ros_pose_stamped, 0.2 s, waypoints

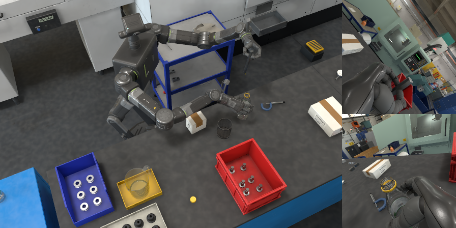R 678 -30 133, 42 70 -58, 86 -51 0, 80, tips 15 0 126, 21 94 126, 4 95 125, -12 96 122, -27 96 106. L 641 71 380, -12 -99 -6, -99 11 10, 2, tips 18 -34 106, 19 -57 107, 7 -45 63, -10 -43 56, -22 -42 51. Camera 752 -1236 1641, -24 53 -81, 93 36 -5
right_pose: {position: {x: 0.6783, y: -0.0300, z: 0.1330}, orientation: {x: -0.772, y: -0.442, z: -0.397, w: 0.225}}
right_gripper: {position: 0.0799}
right_thumb: {thumb_x: 0.0152, thumb_y: -0.0004, thumb_z: 0.1256}
right_index: {index_x: 0.0210, index_y: 0.0939, index_z: 0.1259}
right_middle: {middle_x: 0.0042, middle_y: 0.0951, middle_z: 0.1254}
right_ring: {ring_x: -0.0121, ring_y: 0.0963, ring_z: 0.1218}
right_little: {little_x: -0.0274, little_y: 0.0962, little_z: 0.1060}
left_pose: {position: {x: 0.6406, y: 0.0714, z: 0.3798}, orientation: {x: 0.507, y: -0.520, z: 0.431, w: 0.536}}
left_gripper: {position: 0.0016}
left_thumb: {thumb_x: 0.0181, thumb_y: -0.0343, thumb_z: 0.1056}
left_index: {index_x: 0.0188, index_y: -0.0572, index_z: 0.1071}
left_middle: {middle_x: 0.0068, middle_y: -0.0448, middle_z: 0.0630}
left_ring: {ring_x: -0.0105, ring_y: -0.0426, ring_z: 0.0559}
left_little: {little_x: -0.0220, little_y: -0.0418, little_z: 0.0507}

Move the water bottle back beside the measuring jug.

right_pose: {position: {x: 0.6782, y: -0.0300, z: 0.1333}, orientation: {x: -0.772, y: -0.441, z: -0.398, w: 0.225}}
right_gripper: {position: 0.0618}
right_thumb: {thumb_x: 0.0152, thumb_y: 0.0146, thumb_z: 0.1266}
right_index: {index_x: 0.0210, index_y: 0.0859, index_z: 0.1269}
right_middle: {middle_x: 0.0042, middle_y: 0.0911, middle_z: 0.1254}
right_ring: {ring_x: -0.0122, ring_y: 0.0961, ring_z: 0.1219}
right_little: {little_x: -0.0275, little_y: 0.0960, little_z: 0.1060}
left_pose: {position: {x: 0.6405, y: 0.0715, z: 0.3803}, orientation: {x: 0.507, y: -0.521, z: 0.430, w: 0.535}}
left_gripper: {position: 0.0000}
left_thumb: {thumb_x: 0.0213, thumb_y: -0.0543, thumb_z: 0.0948}
left_index: {index_x: 0.0235, index_y: -0.0362, index_z: 0.0900}
left_middle: {middle_x: 0.0068, middle_y: -0.0448, middle_z: 0.0629}
left_ring: {ring_x: -0.0107, ring_y: -0.0429, ring_z: 0.0558}
left_little: {little_x: -0.0216, little_y: -0.0418, little_z: 0.0506}
